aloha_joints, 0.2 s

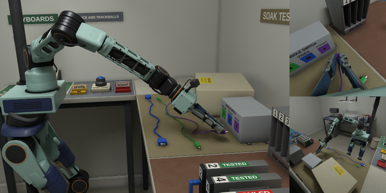R joints -119 -66 -129 90 47 -25 92, 719 -337 62, 73 -28 -62, -36 -93 0, 12. Torso joints 380. Camera 387 -1313 481, 7 96 -28, 100 -8 -3
[-2.073, -1.149, -2.246, 1.567, 0.823, -0.443, 1.598, 0.08, 0.380]

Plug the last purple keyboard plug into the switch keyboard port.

[-2.102, -1.113, -2.351, 1.492, 0.905, -0.158, 1.435, 0.00, 0.380]
